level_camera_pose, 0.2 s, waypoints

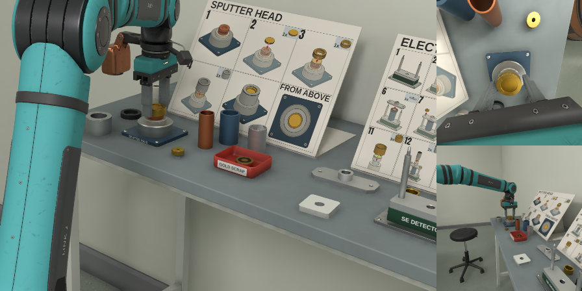R -113 534 1538, 0 100 1, -47 1 -89, 56. Camera 600, 2 37 93, 100 -5 0
R472634635500600501453501411056

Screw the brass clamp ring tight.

R472634635500600500514500401056
